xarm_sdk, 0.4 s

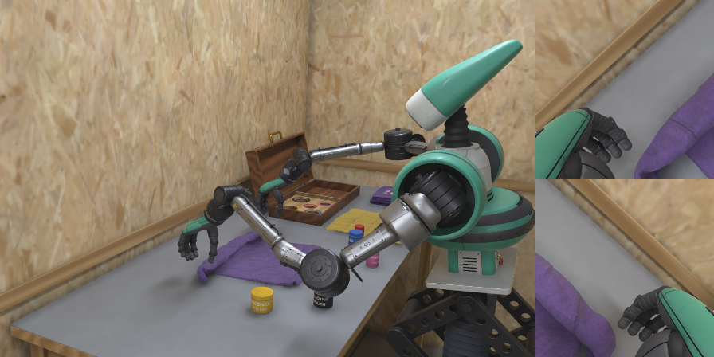R 654 -172 81, -2 0 -100, 100 9 -2, 42, tips 15 18 124, 21 76 125, 4 76 125, -13 76 122, -28 77 109. L 651 234 79, -2 0 -100, -100 9 2, 41, tips 15 -19 124, 21 -75 126, 4 -75 126, -12 -75 122, -28 -78 109. Base. Camera -141 1411 690, 44 -86 -26, -89 -46 2
right.set_servo_cartesian([653.7, -172.3, 80.9, -178.9, -0.1, 95.2])
right.set_gripper_position(376)
right.move_thumb(15.2, 18.1, 123.8)
right.move_index(20.8, 75.6, 125.1)
right.move_middle(3.9, 75.6, 124.8)
right.move_ring(-12.5, 75.6, 121.6)
right.move_little(-27.6, 77.2, 109.1)
left.set_servo_cartesian([650.9, 234.4, 79.4, 178.8, -0.1, -94.9])
left.set_gripper_position(366)
left.move_thumb(15.1, -18.7, 124.4)
left.move_index(21.1, -75.3, 125.6)
left.move_middle(3.7, -74.8, 125.6)
left.move_ring(-12.1, -75.3, 121.7)
left.move_little(-27.8, -77.5, 109.0)
base.move(0.0, 0.0, 0.0)

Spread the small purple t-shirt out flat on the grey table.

right.set_servo_cartesian([619.7, -166.1, 112.8, -180.0, 0.2, 96.0])
right.set_gripper_position(245)
right.move_thumb(16.3, 33.1, 122.0)
right.move_index(20.8, 67.8, 124.0)
right.move_middle(3.9, 71.0, 124.8)
right.move_ring(-12.5, 73.5, 121.6)
right.move_little(-27.7, 75.2, 109.1)
left.set_servo_cartesian([614.0, 214.8, 110.7, 179.9, -0.1, -94.4])
left.set_gripper_position(328)
left.move_thumb(15.2, -21.3, 124.3)
left.move_index(21.1, -73.2, 125.4)
left.move_middle(3.7, -73.8, 125.6)
left.move_ring(-12.1, -73.6, 121.7)
left.move_little(-27.8, -75.8, 109.1)
base.move(0.1, 0.1, 0.0)
